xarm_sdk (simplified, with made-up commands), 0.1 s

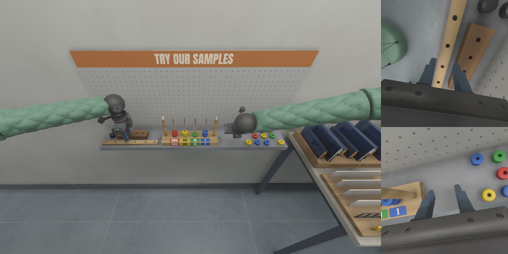R 718 -224 77, 58 0 -82, 0 -100 0, 41. L 705 327 61, 0 0 -100, 100 0 0, 34. Base. Head 0 44. Camera 145 0 671, 72 -1 -70, -1 -100 0
right.set_servo_cartesian([718.0, -224.4, 76.6, -180.0, -35.1, -0.1])
right.set_gripper_position(317)
left.set_servo_cartesian([704.6, 327.4, 60.6, -179.9, 0.3, 89.8])
left.set_gripper_position(263)
base.move(0.0, 0.0, 0.0)
head.move(-0.5, 43.8)

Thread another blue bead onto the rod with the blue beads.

right.set_servo_cartesian([753.5, -268.2, 64.3, -180.1, -35.2, -0.1])
left.set_servo_cartesian([705.0, 327.3, 59.9, -179.9, 0.3, 89.7])
head.move(-0.4, 43.7)
